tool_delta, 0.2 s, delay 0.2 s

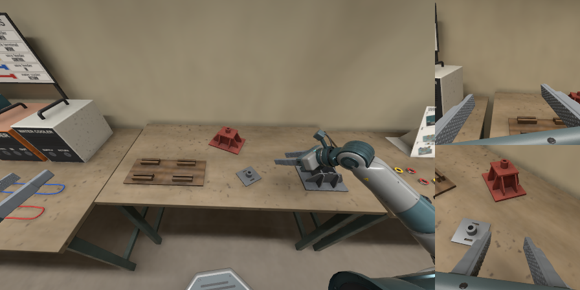R 298 493 442, -40 70 59, 83 1 56, 63. L -524 338 233, 10 7 99, 97 -23 -9, 128. Base. Camera 637, 0 68 73, 100 0 0

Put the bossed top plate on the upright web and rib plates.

R500411566518504482500 L500500500500500500500 B500500500
